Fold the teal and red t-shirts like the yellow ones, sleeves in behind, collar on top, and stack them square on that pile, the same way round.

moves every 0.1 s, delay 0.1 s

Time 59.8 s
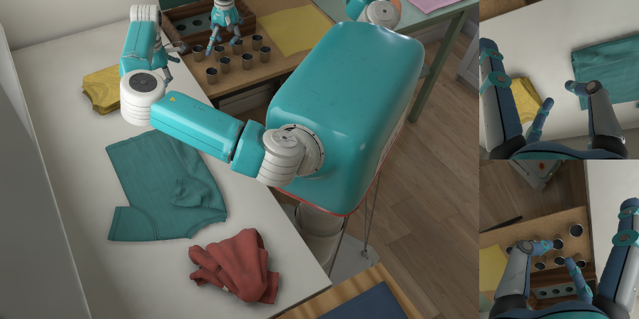C552 R493713540500600500416500555029t500479623i596500608m500521623r404500608e560644567 L445716493500600500584500445029t500521623i597500608m500479623r404500609e452661420

hold
hold
hold
hold
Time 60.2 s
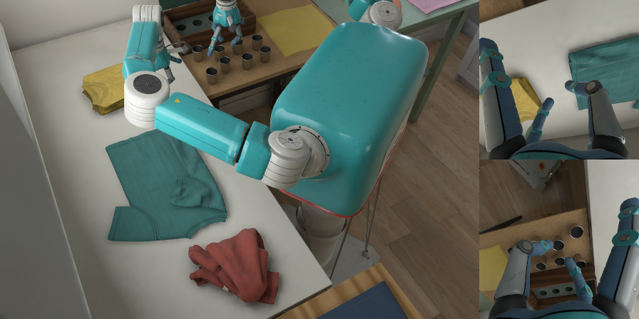C552 R494713539500600500416500554029t500479623i596500608m500521623r404500608e560645566 L446716493500600500584500445029t500521623i597500608m500479623r404500609e453661420

hold
hold
B500500500
hold
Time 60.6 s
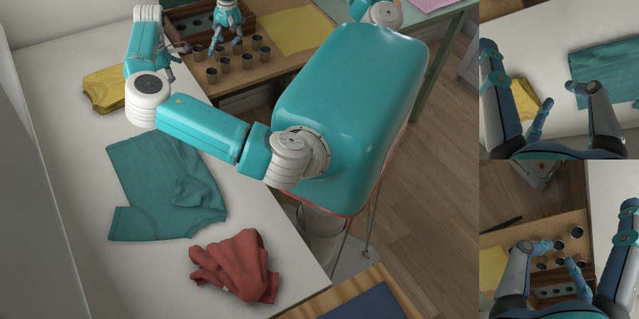C552 R494713539500600500416500554029t500479623i596500608m500521623r404500608e560645566 L446716493500600500584500445029t500521623i597500608m500479623r404500609e453661420

hold
hold
hold
hold
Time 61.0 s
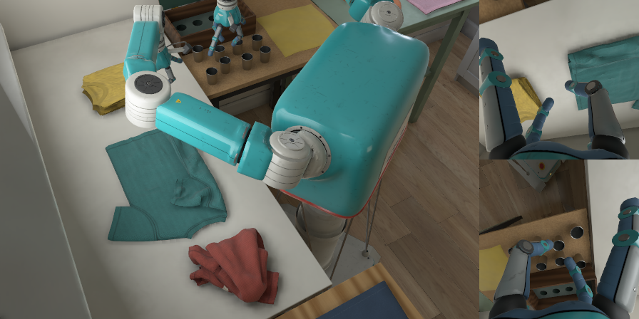C552 R494713539500600500416500554029t500479623i596500608m500521623r404500608e560645566 L446716492500600500584500445029t500521623i597500608m500479623r404500609e453661420

B499500500
B497500500
B495500500
B495500500
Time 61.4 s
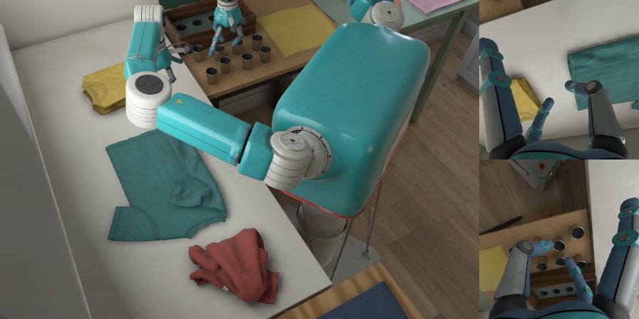C552 R495713538500600500416500554029t500479623i596500608m500521623r404500608e561645566 L447716492500600500584500445029t500521623i597500608m500479623r404500609e454661419

B500500500
B502500503
B501500512
B500500524
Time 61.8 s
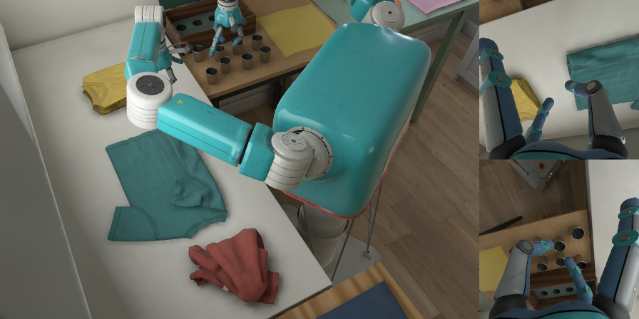C552 R493714538500600500415500553029t500479623i596500608m500521623r404500608e560645566 L446716491500600500585500447029t500521623i597500608m500479623r404500609e454661418

R502497497 B500501536
L500499499 B500502546
L499500499 B500504555
R499500500 B500505562
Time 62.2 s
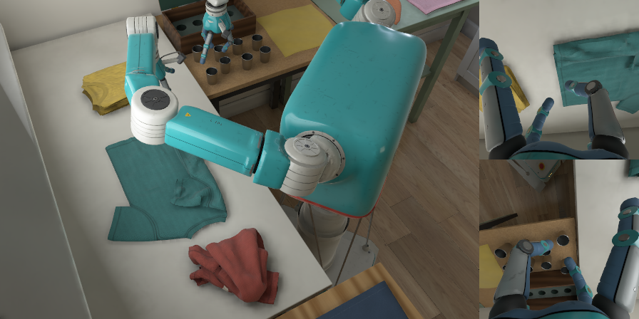C552 R482713527500600500409500541029t500479623i596500608m500521623r404500608e544645564 L441716474500600500591500458029t500521623i597500608m500479623r404500609e459661404

L500498499 B500508566
R499499499 B500510570
B500513572
L500499499 B501516572
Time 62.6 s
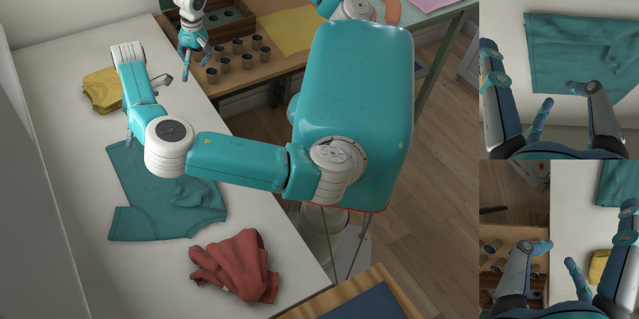C552 R466713507500600500402500520029t500479623i596500608m500521623r404500608e517645557 L438715447500600500598500479029t500521623i597500608m500479623r404500609e470661382

B501519569
R500499500 B500522562
L501499501 B500525556
B500527553
